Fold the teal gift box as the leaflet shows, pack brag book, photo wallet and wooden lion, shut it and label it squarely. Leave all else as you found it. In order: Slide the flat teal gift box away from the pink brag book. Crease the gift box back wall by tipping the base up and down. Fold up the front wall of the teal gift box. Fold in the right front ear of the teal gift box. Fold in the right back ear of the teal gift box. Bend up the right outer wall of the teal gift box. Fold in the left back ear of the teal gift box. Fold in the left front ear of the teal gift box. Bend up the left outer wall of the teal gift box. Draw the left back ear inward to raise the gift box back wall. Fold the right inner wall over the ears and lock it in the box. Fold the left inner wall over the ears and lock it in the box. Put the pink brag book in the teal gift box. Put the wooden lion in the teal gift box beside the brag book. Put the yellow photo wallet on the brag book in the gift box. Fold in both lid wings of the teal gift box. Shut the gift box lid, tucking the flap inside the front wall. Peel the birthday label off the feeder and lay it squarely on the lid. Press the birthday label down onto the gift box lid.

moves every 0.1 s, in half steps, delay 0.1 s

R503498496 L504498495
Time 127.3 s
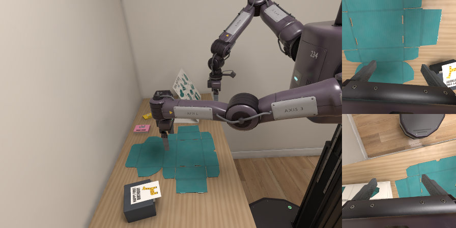C529 R552616480500600500480500402110e609501503 L484628414500600500480500402110e547568365

R503494496 L505492497
R502482499e492486498 L505480497e500482500
R502466499e492468498 L505466497e499466498
R503454496e495458498 L504454495e497454499
R503446496e499456498 L506446494e496450500
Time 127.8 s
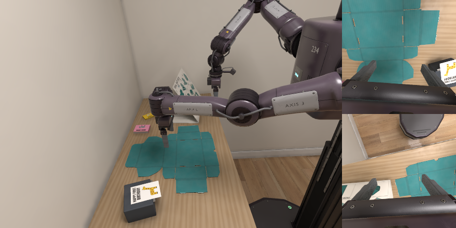C529 R552610480500600500480500402110e609495503 L484621414500600500480500402110e547561365

R503450498e496458497 L506448494e498452501
R502456499e492460498 L505454497e498456501
R501460497e490462499 L505460497e499458498
R501456497e492460498 L505456497e497456499
R503458498e494460497 L504458495e497456499
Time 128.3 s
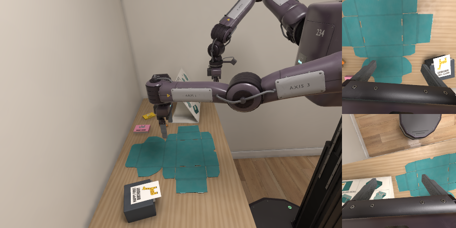C529 R552597480500600500480500402110e610483503 L484609414500600500480500402110e547549365

R503460498e492462498 L504458495e499458498
R503464496e490464499 L506462494e499460498
R503472496e486468499 L507470496e501464497
R502484499e486480499 Le501478497
L504494495
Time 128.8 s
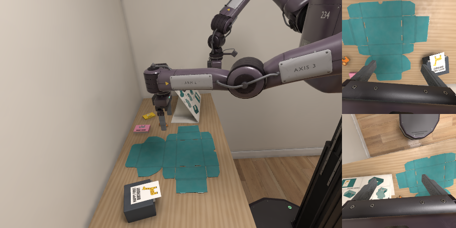C529 R552589480500600500480500402110e609474503 L484600414500600500480500402110e547540365

hold
R503498496
L505496497
hold
L503498494
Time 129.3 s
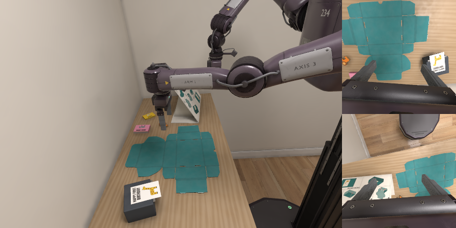C529 R552589480500600500480500402110e609474503 L484601414500600500480500402110e547540365

L497500486499504503500
L486502471495508507500
L478506457492510511500
L472510445489516513500e499524473
L467514436485522515500e500530468
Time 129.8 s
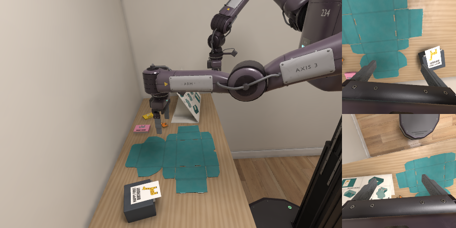C529 R552589480500600500480500402110e609474503 L478602406492600494472492404110e547544360

L466516427482528517500e500532459
L468518422478532519500e502534451
L471524420477532517500e505538442
L478530416478524519500e509540433
L484534413484508520500e514542423
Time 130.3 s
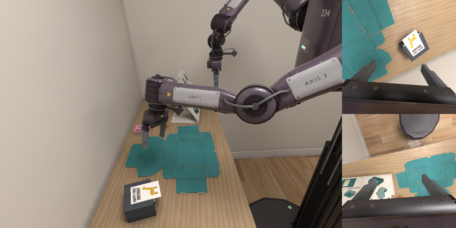C529 R552589480500600500480500402110e609474503 L469609385472594480451468419110e549556346

L489536410493492524500e521540415
L495538409501480527500e529538404
L508538411507478528500e538534399
L522538421508482527500e544526398
L539540435510486526500e548518398
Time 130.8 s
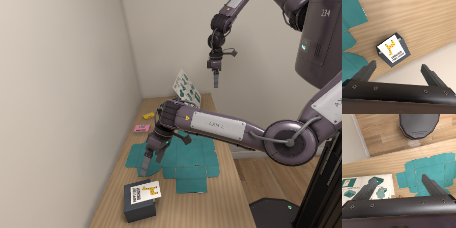C529 R552589480500600500480500402110e609474503 L469620362454585474472459413110e559566319

L558538447511490524500e552506400
L575538458513496520500e556496403
L589538471517500514500
L604536481518502508500
L613532490519502505500
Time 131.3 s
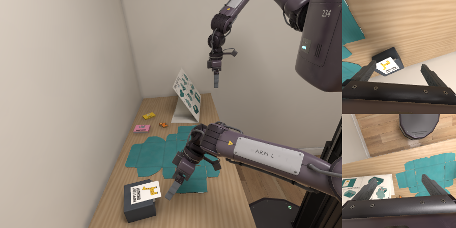C529 R552589480500600500480500402110e609474503 L491631352442580484482468407110e575565291

L620526493521502500500
L622518496520504495500
L619514500519502494500
L611508502518500492500e528460459
L602500503517500490500
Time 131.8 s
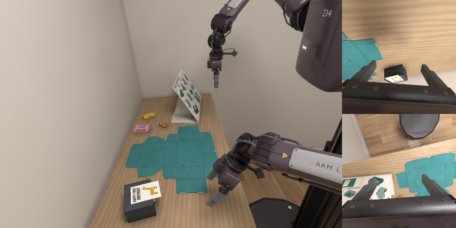C529 R552589480500600500480500402110e608474503 L524636351445583501480487403110e587554275

L588496501516500491500
L576496501514498492500
L560494501510498492500
L539494501506500494500
L521498500
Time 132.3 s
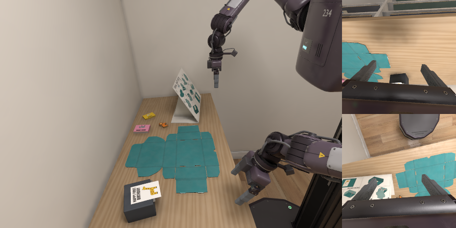C529 R552589480500600500480500402110e608474503 L542635351451587510480500402110e592546269

L510500501
hold
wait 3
L502498499
L503498498
hold
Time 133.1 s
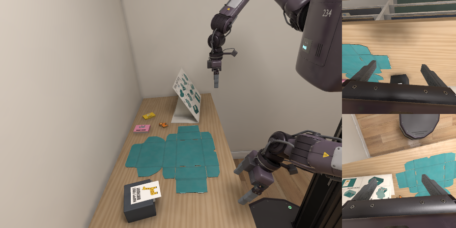C529 R552589480500600500480500402110e608474503 L543635351451587510480500402110e592546269

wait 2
R503498501
R502500508499500503500
R501506518499500507500
R499512528500500512500
R498514538500500516500e529512518
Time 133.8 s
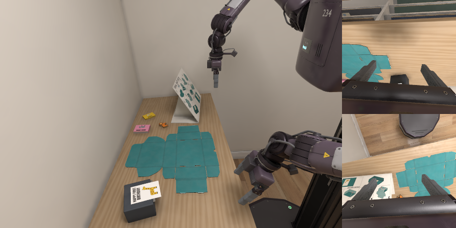C529 R552590483497600500480499402110e612476505 L543635351451587510480500402110e592546269

R499520544500500521500e539516521
R503526546499502523500e547526527
R507532546500502525500
R510540543503502526500
R512548534503502526500
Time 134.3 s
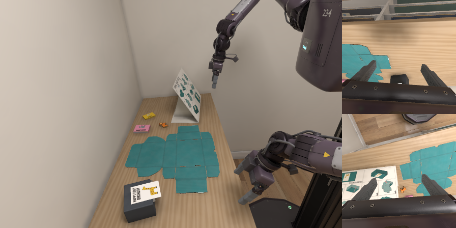C529 R552598495476597499480495402110e626484513 L543635351451587510480500402110e592545269

R513552523504504528500e559566529
R517556509505506525500e558578525
R520560491505506522500e552584519
R519562473506504519500e542590513
R518562454506504515500e534594508
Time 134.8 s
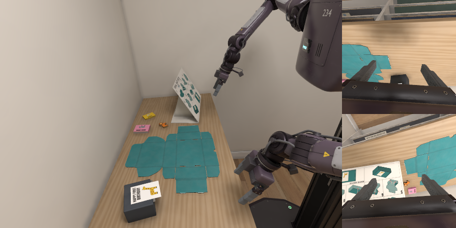C529 R556614498455589505478494403110e641505519 L543635352451587510480500402110e592546269

R517558440506504510500e527598503
R517552428505504509500e520596495
R516546418505502504500e507592492
R516540413504498503500e498584488
R514530414503496501500e492572486
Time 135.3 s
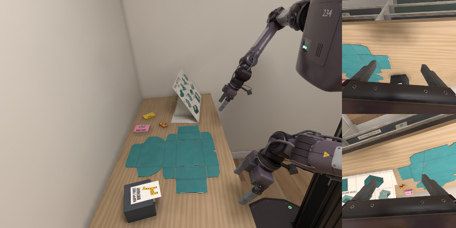C529 R560629479448585510476497403110e644530518 L543635352451587510480500402110e592546269

R520526420503496496500e491564484
R516518427503496496500e487556484
R515512437503496496500e485546485
R512508452501496497500e489534488
R509504467501496497500e491522491
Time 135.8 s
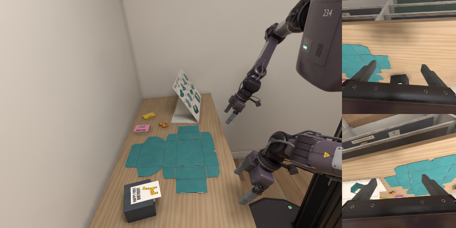C529 R563635459450586510479500402110e641544514 L543635351451587510480500402110e592546269

R506502483
R503500494
hold
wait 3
R504498500
hold
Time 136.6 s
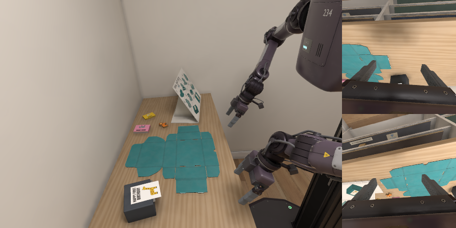C529 R564635456451587510481500402110e641545513 L543635351451587510480500402110e592546269

hold
hold
B503496495
B511486484
B520474472
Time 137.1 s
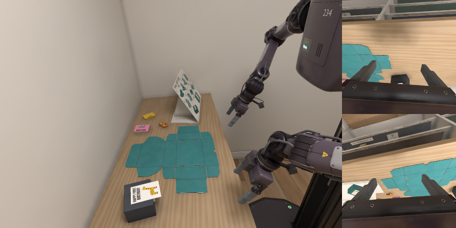C529 R565634459451586511479501402110e642545516 L541635355451586511478500402110e588546273

B525468466
B524470469
B516480479
hold
hold
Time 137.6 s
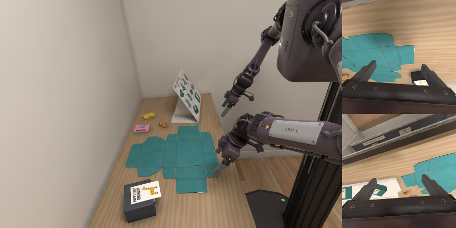C529 R564636485453587514470499405110e647545530 L530635383453587514469499405110e571545292

hold
hold
hold
hold
hold
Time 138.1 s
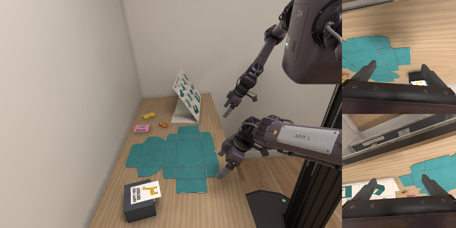C529 R565635480452587515470500405110e647545529 L532635378452587515469500405110e572546291

hold
hold
hold
E505500
E526500
